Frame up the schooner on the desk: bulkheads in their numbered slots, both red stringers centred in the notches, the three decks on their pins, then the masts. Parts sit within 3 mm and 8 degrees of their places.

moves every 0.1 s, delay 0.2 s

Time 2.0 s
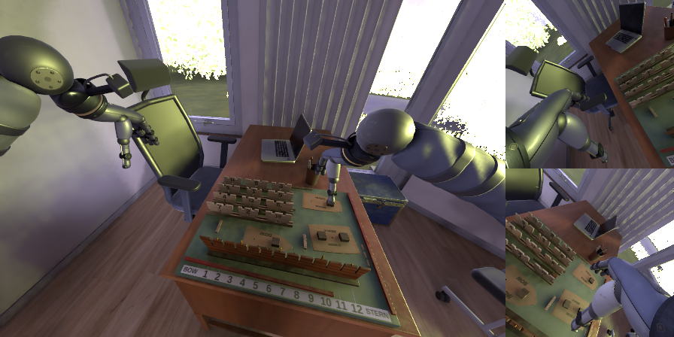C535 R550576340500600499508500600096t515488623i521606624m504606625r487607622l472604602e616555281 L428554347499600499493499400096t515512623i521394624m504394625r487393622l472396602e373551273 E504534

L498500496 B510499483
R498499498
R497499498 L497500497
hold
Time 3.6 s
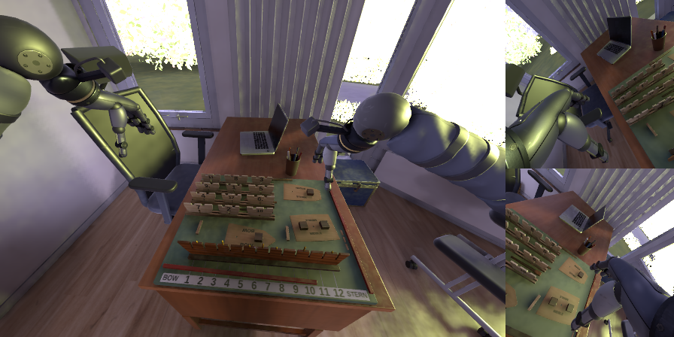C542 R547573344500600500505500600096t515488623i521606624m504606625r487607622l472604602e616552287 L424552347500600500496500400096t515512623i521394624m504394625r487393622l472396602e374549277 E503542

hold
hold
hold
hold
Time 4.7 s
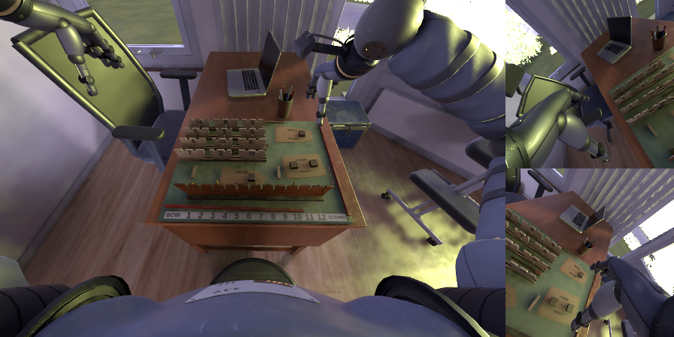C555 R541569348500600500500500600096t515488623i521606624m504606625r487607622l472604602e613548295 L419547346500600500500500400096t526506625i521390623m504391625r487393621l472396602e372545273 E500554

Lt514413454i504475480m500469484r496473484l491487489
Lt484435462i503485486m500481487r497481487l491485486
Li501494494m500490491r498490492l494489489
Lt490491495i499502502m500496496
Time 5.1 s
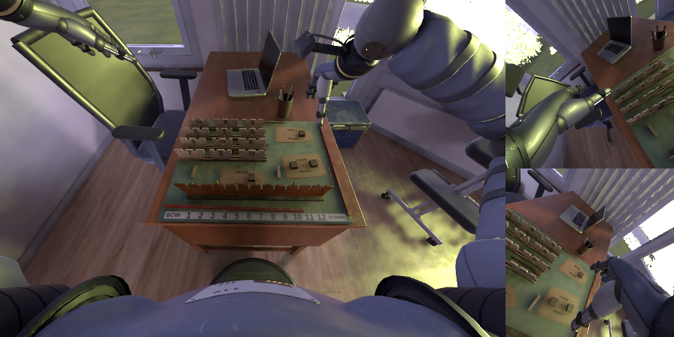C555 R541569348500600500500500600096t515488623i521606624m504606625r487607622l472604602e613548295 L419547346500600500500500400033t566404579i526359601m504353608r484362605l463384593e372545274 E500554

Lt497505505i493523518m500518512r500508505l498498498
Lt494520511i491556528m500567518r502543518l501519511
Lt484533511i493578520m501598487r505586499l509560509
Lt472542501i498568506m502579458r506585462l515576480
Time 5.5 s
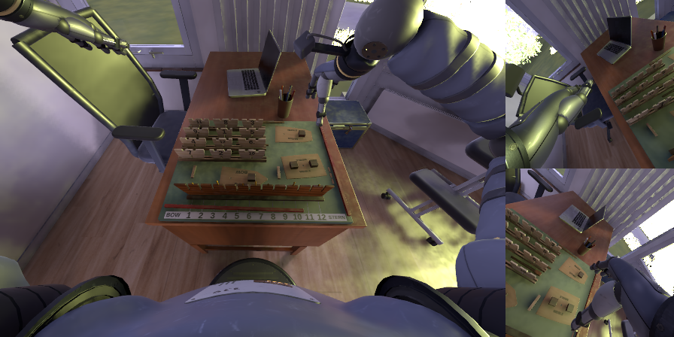C555 R541569348500600500500500600096t515488623i521606624m504606625r487607622l472604602e613548295 L419547346500600500500500400011t557406583i520383619m504377622r484375613l461386595e372545274 E500554

Lt473536494i501541496m501537457r505551447l513554457
Lt481524494i501514497l509519462
Lt490511496i500504499m501502493l503501483
Lt492503496m500500495r500500496
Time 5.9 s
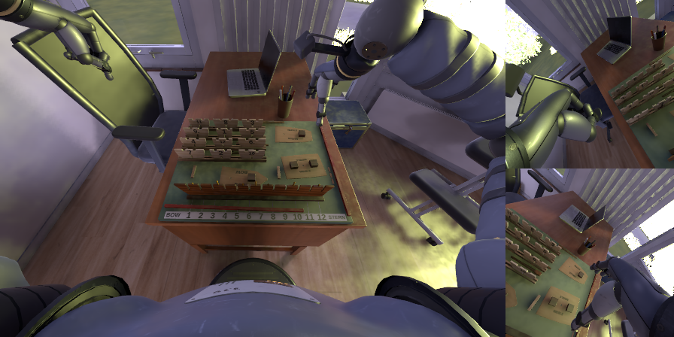C555 R541569348500600500500500600096t515488623i521606624m504606625r487607622l472604602e613548295 L419547346500600500500500400000t529451585i518452624m506456580r490460570l477462565e372545273 E500554

Lt496501497m500500496l500500498
Ri501500500r500492501l500499501 Li500501500l500500499
Ri502500500m501500500r500462496l502480507 Lt499501499
Rm502500500r502437471l505448498
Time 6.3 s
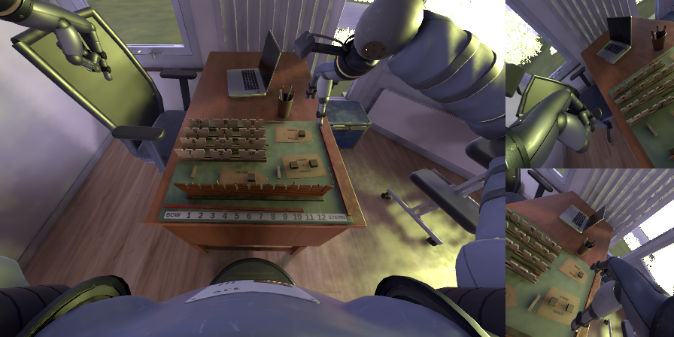C555 R541569348500600500500500600096t515488623i522605624m504606625r487601622l472603603e613548295 L419547346500600500500500400000t521456581i517452625m506456575r490460566l478461560e372545273 E500554

Ri502500500m502500500r502447450l507438471
Rr502475452l505460452
Rr501496474l502487464
Rl500500483
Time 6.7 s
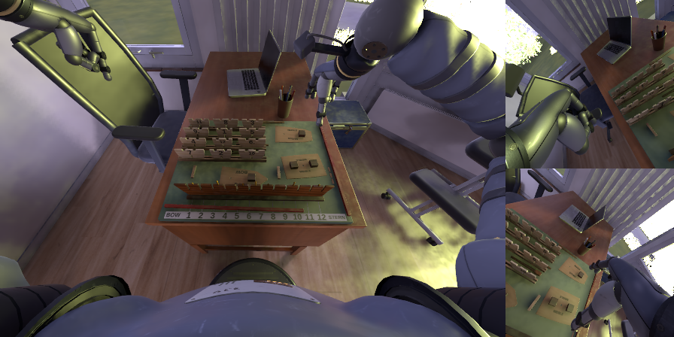C555 R541569348500600500500500600096t515488623i524605624m506606625r489540576l479538578e613548295 L419547346500600500500500400000t521456580i518453624m506456575r490460566l478461560e372545273 E500554

Rr500500498
R505501496500498500500r500500498l500501497 L505504498500502500500
R512501490500494500500 L512509496500506500500
R525500482500488500500 L523517492500513500500
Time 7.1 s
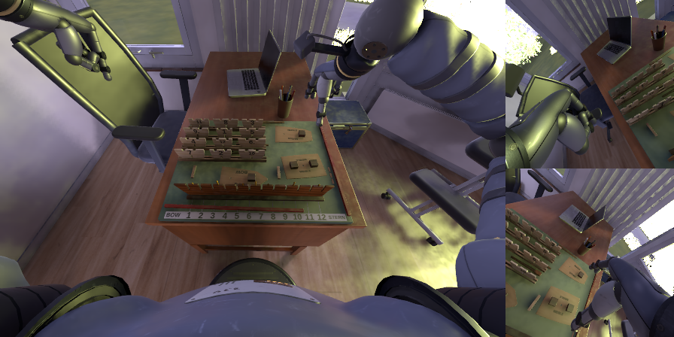C555 R542569348501600500499500600096t515488623i524605624m506606625r490540567l478538561e614548294 L419548346500600500499500400000t521456580i518453624m506456575r490460566l478461560e372545273 E500554

R539500473500482501500 L536526489500520500500
R549501466500478501500t500508501i500489501m500492500 L544532487500524500500
R552501464500476500500t500512501i500485501m500488500 L548534487500526500500
R551500464500475500500t500512501i500487500m500488500 L547535487500527499500
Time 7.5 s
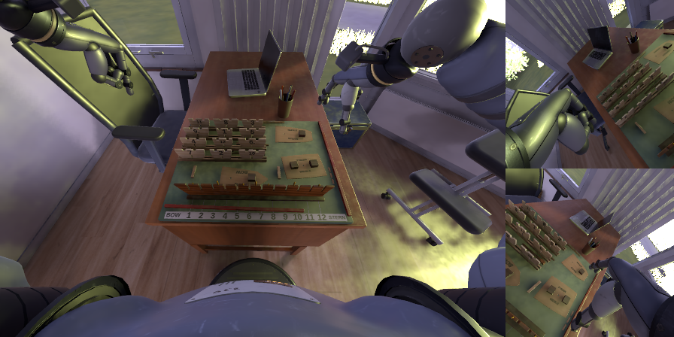C555 R560569336500600500470500595093t515492624i524598626m506602625r490540566l478539560e629551275 L435560342499600499468499405000t521456580i518453624m506456575r490460566l478461560e371549274 E500554

R550500465500475500500t500512500i500489500m500488500 L546536487500527499500
R550501465500475500500t500513500i500488500m500488500 L546537487500526499500e510515516
R551502465500476500500t500512500i500488500m500488500 L547536487500526499500
R544510470499479501500t500512500i500488500m500488500 L548535488500526500500
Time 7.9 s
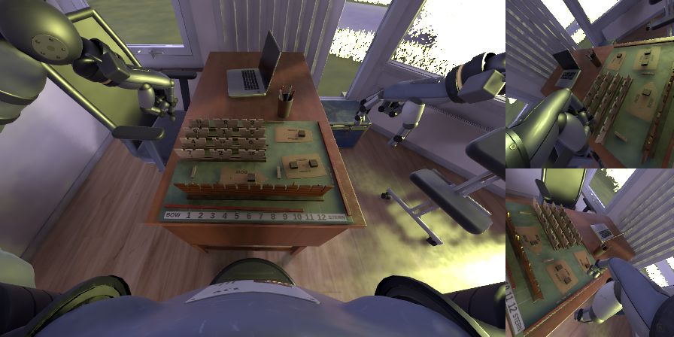C555 R578569323500600500441500581065t515506624i524584626m506588625r490540566l478539560e639550243 L453573338499600499437499422000t521456580i518453624m506456575r490460566l478461560e374555279 E500554

R530523479499485500500t500511500i500488500m500488500 L548536488500527500500
R516528488500492500500t500510500i500488500m500488500 L546537488500527499500
R506523495500497500500t500509500i500494500m500488500 L546537488500526499500
R502515498t500509500i500496500m500495500 L546536487500526499500
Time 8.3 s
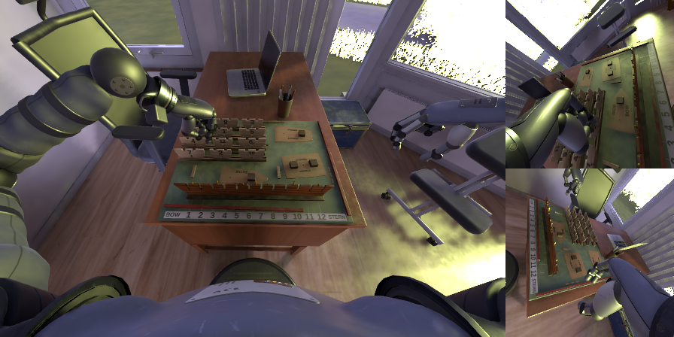C555 R592577313499600500425499566032t515522624i524567626m506570626r490540566l478539560e639546225 L476591332500600499409499458000t521456580i518453624m506456575r490460566l478461560e383563289 E500554

Rt500503500m500496500 L546536487500526500500
Rt500504500 L542540488500523500500
Rt500505499i499496499m500496499l501500499 L535545490500519499500e529522513
Rt500502500i500499500m500499500l501500500 L522547490501513499500e518523503
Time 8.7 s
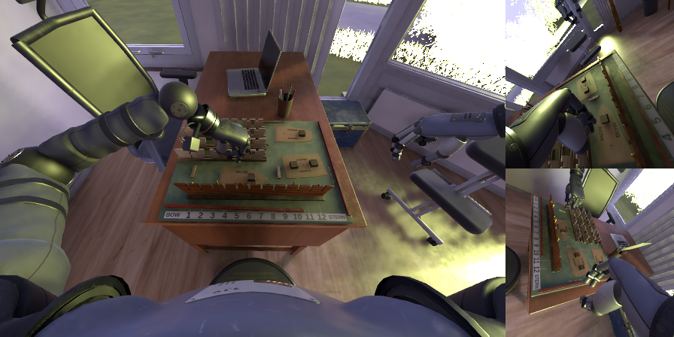C555 R593580313499600500424500565023t515527625i524565626m506565626r490540566l478539560e638546224 L493605327499600499401499489000t521456580i518453624m506456575r490460566l478461560e397573299 E500554

L509545489e508523495
Ri500502500 L501537490
Ri500501500 L499524493
L499513496500500500500
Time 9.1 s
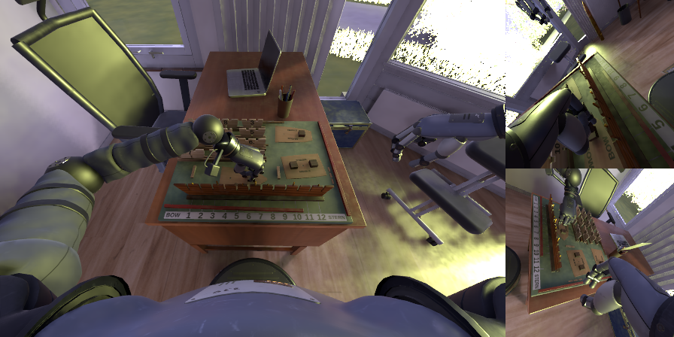C555 R593580313500600500424500565020t515529624i524564625m506564625r490540566l479539560e638546224 L499624324500600500400500501000t521456580i518453624m506456575r490460566l478461560e401583298 E500554

L500505498
hold
hold
L500500499
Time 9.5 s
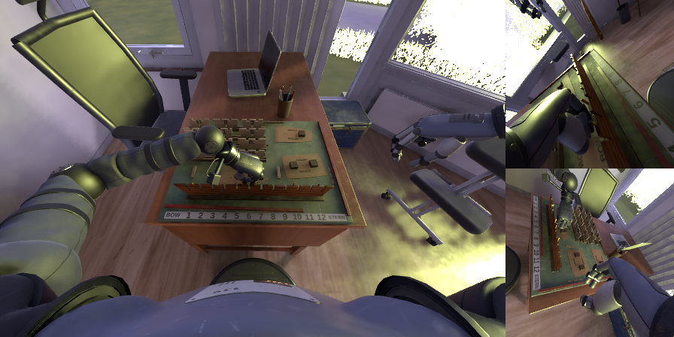C555 R592580313500600500424500565020t515529625i524564625m506564625r490540566l479539560e638546224 L499627323500600500400500501000t521456580i518453624m506456575r490460566l478461560e401584297 E500554

hold
R500501498
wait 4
R501501498 L500501499
hold
R500501498
hold
hold
L500506499
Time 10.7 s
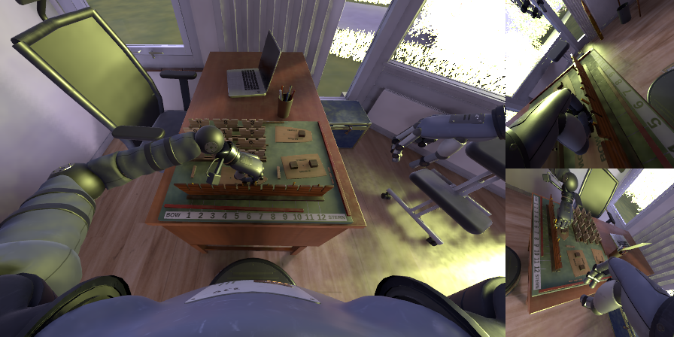C555 R592580313500600500424500565020t515529625i524564625m506564625r490540566l479539560e638545224 L499627323500600500400500501000t521456580i518453624m506456575r490460566l478461560e401584297 E500554

L500512499
L500515499
L500514500
L500512500
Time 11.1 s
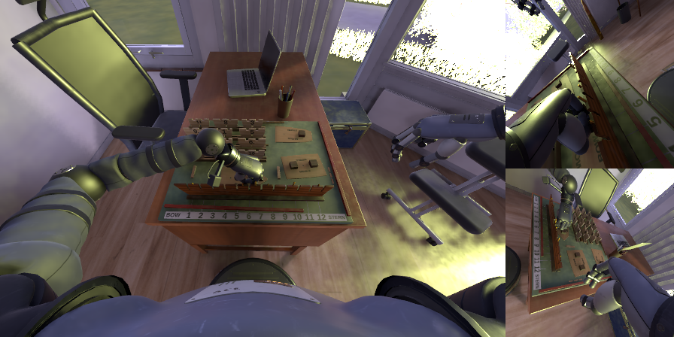C555 R592580313500600500424500565020t515529625i524564625m506564625r490540566l479539560e638545224 L499631323500600500400500501000t521456580i518453624m506456575r490460566l478461560e401586296 E500554

L500508499
L500505498
L500502499
L497501502
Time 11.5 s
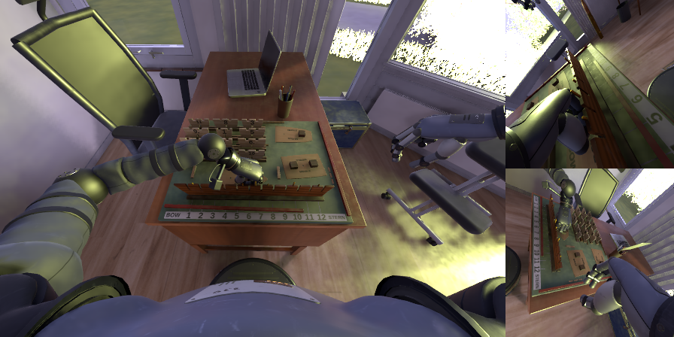C555 R592580313500600500424500565020t515529625i524564625m506564625r490540566l479539560e638545224 L499635323500600500400500501000t521456580i518453624m506456575r490460566l478461560e401588295 E500554

L494500506
L492500509
L491501510
L492501509
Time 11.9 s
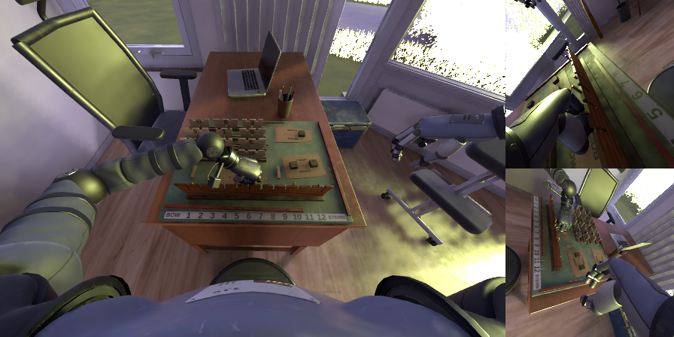C555 R592580313500600500424500565020t515529625i524564625m506564625r490540566l479539560e638545224 L497635326500600500400500501000t521456580i518453624m506456575r490460566l478461560e401587295 E500554

L494499507
L497492503
L500485499
L502483497
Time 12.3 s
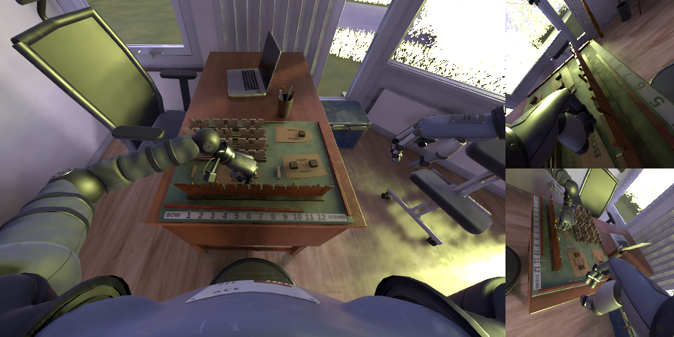C555 R592580313500600500424500565020t515529625i524564625m506564625r490540566l479539560e638545224 L494633329500600500400500501000t521456580i518453624m506456575r490460566l478461560e399586295 E500554

L502486497
L501492498
L500497499
hold
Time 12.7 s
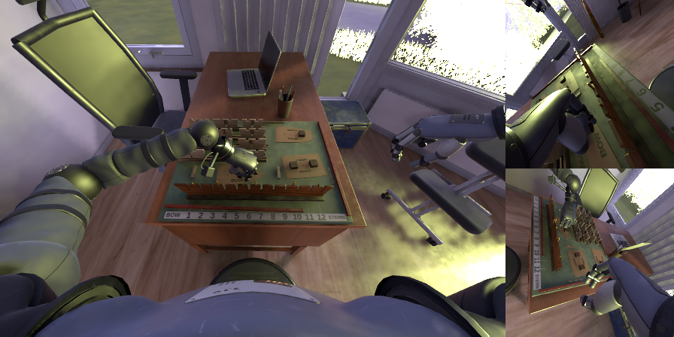C555 R592580313500600500424500565020t515529625i524564625m506564625r490540566l479539560e638545224 L494627329500600500400500501000t521456580i518453624m506456575r490460566l478461560e399584296 E500554

hold
hold
L501492499
L500481499500499500500
L500465500e500481509
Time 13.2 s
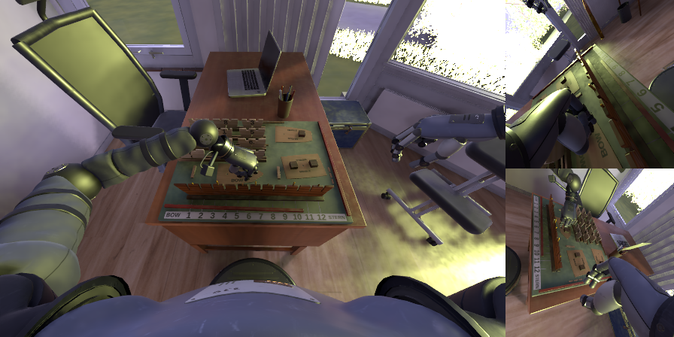C555 R592580313500600500424500565020t515529625i524564625m506564625r490540566l479539560e638545224 L494626329500600500400500501000t521456580i518453624m506456575r490460566l478461560e399583296 E500554

L498456503500496500500e500477510
L492463515500488500500
L486477525500480500500
L484490527500478500500
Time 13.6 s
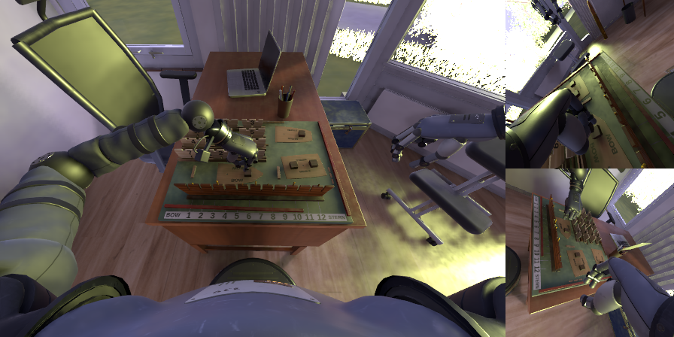C555 R592580313499600500424500565020t515529625i524564625m506564625r490540566l479539560e638546224 L493610332500600500400500492000t521456580i518453624m506456575r490460566l478461560e398575299 E500554

L487497524500481500500
L491501517500487500500
L495501509501492500500
L498501503501496501500
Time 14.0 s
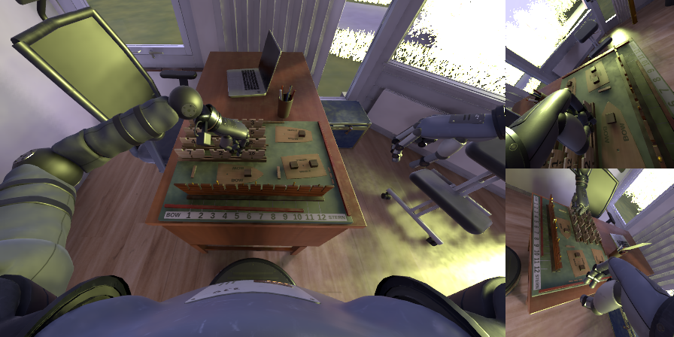C555 R592580313500600500424500565020t515529625i524564625m506564625r490540566l479539560e638545224 L487607342500600499406500466000t521456580i518453624m506456575r490460566l478461560e395573298 E500554

hold
L501500499500500500500
hold
hold
L500501498t500500508i499490503m500500504
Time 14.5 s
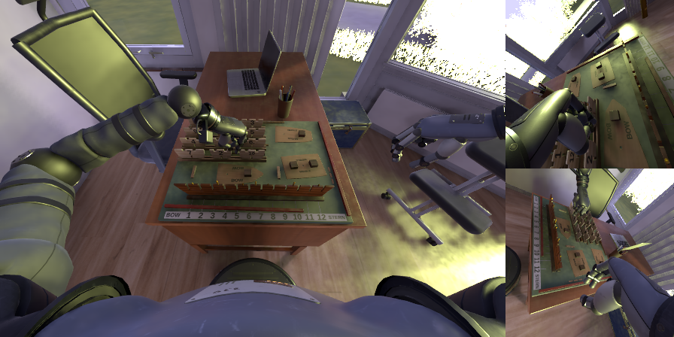C555 R592580313500600500424500565020t515529625i524564625m506564625r490540566l479539560e638545224 L487607344500600500407500462000t521456580i518453624m506456575r490460566l478461560e395573298 E500554

Lt498507528i498476505m499498520
Lt496531542i503456503m499478542
Lt495553533i503453498m500445544l501500500
Lt496547515i505471497m501447528
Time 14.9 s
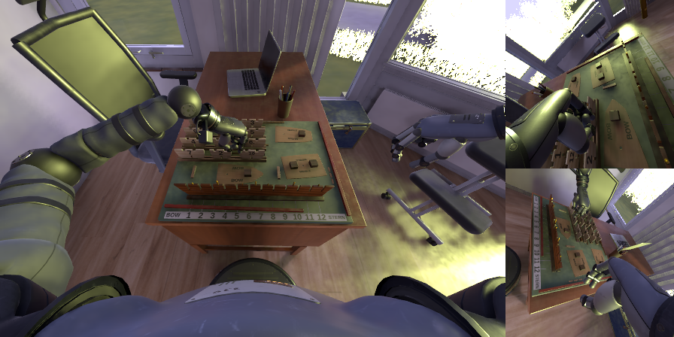C555 R592580313500600500424500565020t515529625i524564625m506564625r490540566l479539560e638545224 L487607344500600500407500462008t519464609i516428629m505453598r490460566l478461560e395573298 E500554

Lt499525501i505483496m501462508
Lt499510498m501483500
Lt500504499
L500500500t500495501i501505501m500503499
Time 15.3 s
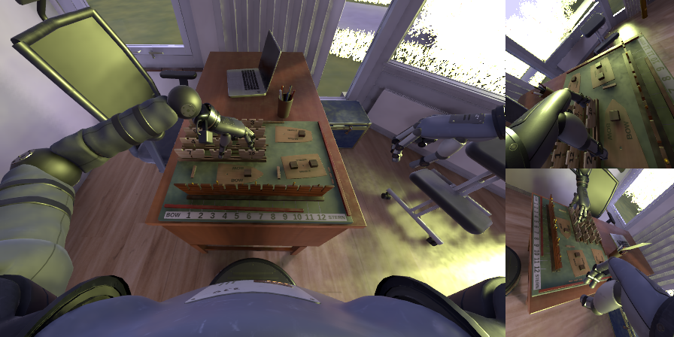C555 R592580313500600500424500565020t515529625i524564625m506564625r490540566l479539560e638545224 L487607344500600500407500462096t515511624i523395624m506396626r490460566l478461560e395573298 E500554

L498500503500497500500t500487501i500512501m500511499
L497500506500494500500t500489501i500513501m500511500
L494501510500491500500t500489500i500511500m500512500
L492501513500489500500t500490500i500511500m500512500
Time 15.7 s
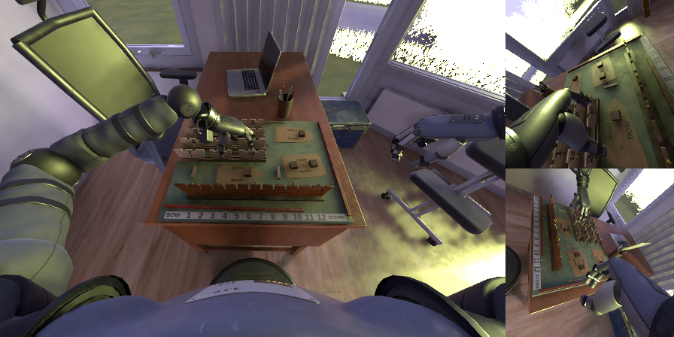C555 R592580313500600500424500565020t515529625i524564625m506564625r490540566l479539560e638545224 L486607346500600500410500457078t515499625i524407626m506406625r490460566l478461560e395573298 E500554

L491500517500486500500t500489500i500510500m500512500
L490500520501484500500t500490500i500510500m500512500
L488500521501483500500t500491500i500511500m500512500
L488501522500482500500t500491500i500512500m500512500
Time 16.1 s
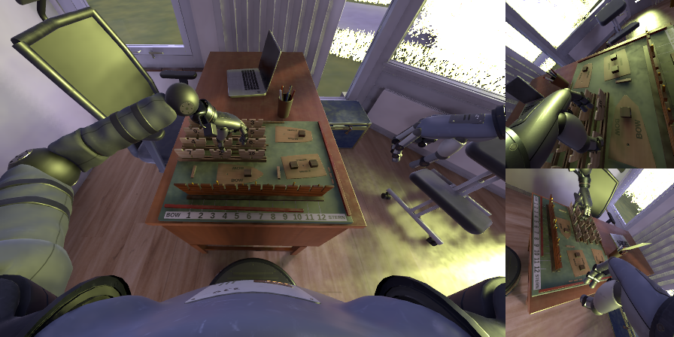C555 R592580313500600500424500565020t515529625i524564625m506564625r490540566l479539560e638545224 L482607353500600500419500441054t515488625i524419626m506419625r490460566l478461560e395572297 E500554

L488501522500482500500t500491500i500513500m500512500
L488500522500482500500t500490500i500507500m500511500
L488500521501482501500t500489500i500507500m500505500e506496506
L488500521501483501500t500496499i500505499m500502499
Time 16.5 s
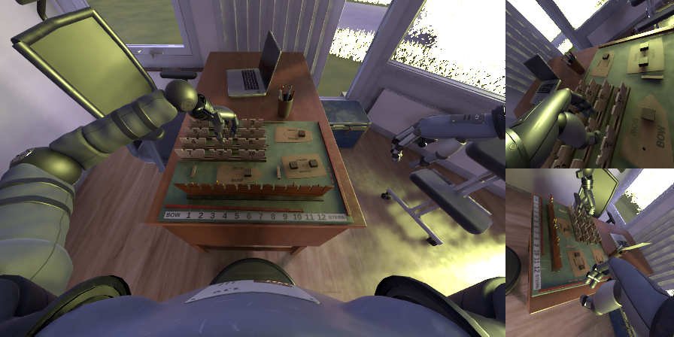C555 R592580313500600500424500565020t515529625i524564625m506564625r490540566l479539560e638545224 L477607363500600499438500422028t515477625i524433626m506434626r490460566l478461560e396572298 E500554

L488500522500483500500t501485495i499511497m500508497r500499498l501499498
L488500522500482500500t500497499i500503499m500502499r500499500l501499500
L488501522501482500500t501488497i499505498m500505498r500500499l500499499
L489501522501482500500t501484494i499507497m500506497r500500497l500500497
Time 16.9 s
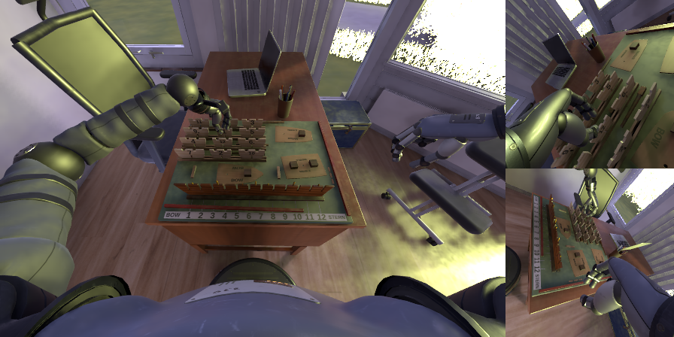C555 R592580313500600500424500565020t515529625i524564625m506564625r490540566l479539560e638546224 L471607374500600499464500407009t516465623i523442624m506440624r490459565l479461559e398570300 E500554

L488500522500482500500t499503501i500497501m500499501r500500501l500500501
L489501521500483501500t499511504i501493503m500494503r500500502l500500501
L491508517501486501500r500500502
L493515512501490500500m500497501r500500501l500500501
